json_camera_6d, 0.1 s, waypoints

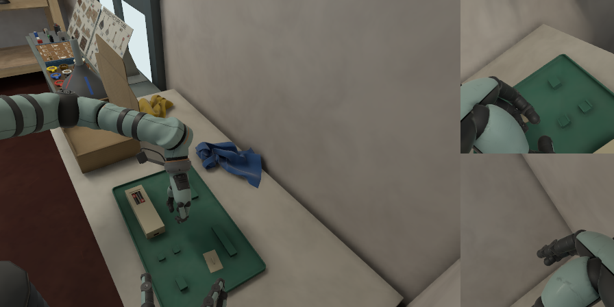R -64 175 388, 5 -52 85, 99 11 1, 81, tips 13 -10 103, 18 89 104, 3 90 105. L -139 157 723, -27 82 50, -56 -56 61, 9, tips 14 -24 91, 15 -54 92, 5 -37 62. Base. Camera 678, 7 -76 -64
{"right": {"position": [-0.064, 0.175, 0.388], "rotation": [0.095, -0.847, -0.522, 0.994, 0.107, 0.008], "gripper": 0.081, "thumb": [0.013, -0.010, 0.103], "index": [0.018, 0.089, 0.104], "middle": [0.003, 0.090, 0.105]}, "left": {"position": [-0.139, 0.157, 0.723], "rotation": [-0.779, 0.119, -0.616, -0.564, -0.561, 0.605], "gripper": 0.009, "thumb": [0.014, -0.024, 0.091], "index": [0.015, -0.054, 0.092], "middle": [0.005, -0.037, 0.062]}, "base": [0.000, 0.000, 0.000]}

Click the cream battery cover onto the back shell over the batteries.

{"right": {"position": [-0.063, 0.175, 0.388], "rotation": [0.094, -0.847, -0.523, 0.994, 0.106, 0.007], "gripper": 0.081, "thumb": [0.013, -0.010, 0.103], "index": [0.018, 0.089, 0.104], "middle": [0.003, 0.090, 0.105]}, "left": {"position": [-0.125, 0.165, 0.715], "rotation": [-0.641, 0.198, -0.742, -0.724, -0.477, 0.498], "gripper": 0.006, "thumb": [0.014, -0.026, 0.089], "index": [0.015, -0.048, 0.088], "middle": [0.005, -0.037, 0.061]}, "base": [0.001, 0.000, 0.000]}
